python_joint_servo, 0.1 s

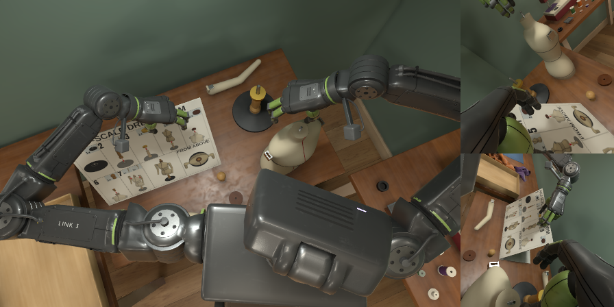R joints 117 44 -97 122 121 -54 -13, 330 -38 388, 0 1 -100, 5 100 1, 62, tips 15 8 125, 24 85 125, 6 85 125, -10 40 66, -21 39 59. L joints 69 91 -68 124 117 -64 -46, 329 289 277, 0 0 -100, -28 96 0, 66, tips 15 -6 125, 24 -88 126, 6 -87 125, -10 -40 66, -22 -39 60. Torso joints 466. Base. Camera 44 88 1109, 25 3 -97, 5 -100 -1
right.servo_j([2.049, 0.771, -1.684, 2.137, 2.109, -0.936, -0.220])
right.gripper.move(0.062)
right.move_thumb(0.015, 0.008, 0.125)
right.move_index(0.024, 0.085, 0.125)
right.move_middle(0.006, 0.085, 0.125)
right.move_ring(-0.010, 0.040, 0.066)
right.move_little(-0.021, 0.039, 0.059)
left.servo_j([1.208, 1.583, -1.179, 2.163, 2.039, -1.114, -0.812])
left.gripper.move(0.066)
left.move_thumb(0.015, -0.006, 0.125)
left.move_index(0.024, -0.088, 0.126)
left.move_middle(0.006, -0.087, 0.125)
left.move_ring(-0.010, -0.040, 0.066)
left.move_little(-0.022, -0.039, 0.060)
torso.move(0.466)
base.move(0.000, 0.000, 0.000)

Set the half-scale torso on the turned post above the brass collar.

right.servo_j([2.050, 0.769, -1.685, 2.135, 2.110, -0.937, -0.219])
right.move_thumb(0.015, 0.009, 0.125)
left.servo_j([1.208, 1.585, -1.180, 2.163, 2.040, -1.113, -0.814])
left.move_middle(0.006, -0.088, 0.125)
left.move_little(-0.021, -0.039, 0.059)
base.move(0.000, -0.003, -0.053)
